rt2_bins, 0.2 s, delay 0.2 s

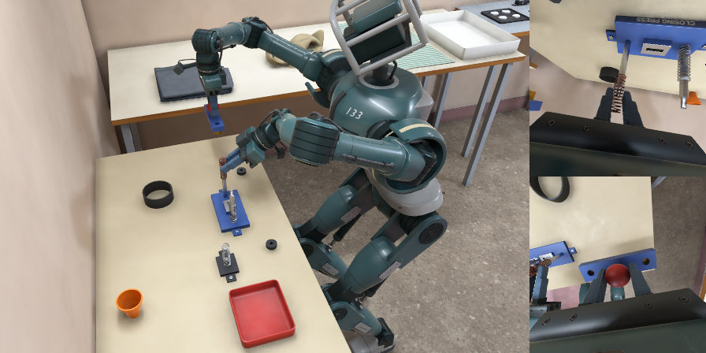R 435 -232 996, -1 0 -100, 0 -100 0, 38. L 447 -33 928, 76 -17 -62, 22 98 -1, 17. Base. Camera 613 945 1691, -21 -74 -63, -96 28 -1

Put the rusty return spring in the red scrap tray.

0 128 128 128 128 128 128 196 129 142 143 127 142 133 238 128 128 128
